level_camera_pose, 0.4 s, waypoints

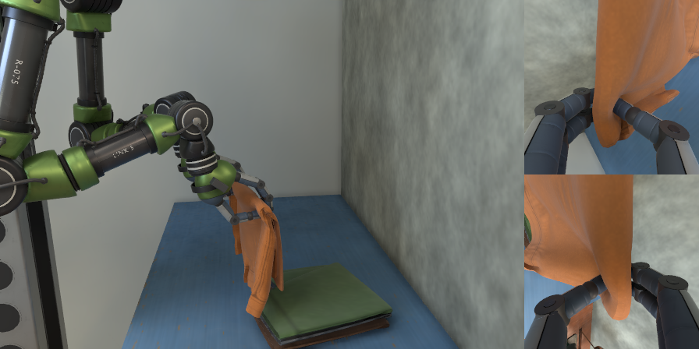R -12 318 967, 75 62 23, 58 -79 22, 4, tips 0 -8 141, 12 12 145, -12 14 146. L -68 320 1147, 75 62 24, -58 78 -22, 3, tips 0 8 141, 12 -13 145, -12 -11 145. Base. Camera 1408, -1 24 97, 100 3 0
R497580492575562523558421522004t500500500i500500500m500500500 L483580537575562524442578478003t500500500i500500500m500500500 B500500500

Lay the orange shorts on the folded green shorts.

R497580492575562523558421522000t500522487i500479489m500477489 L483580537575562524442578478000t500479488i500522490m500521490 B499461508
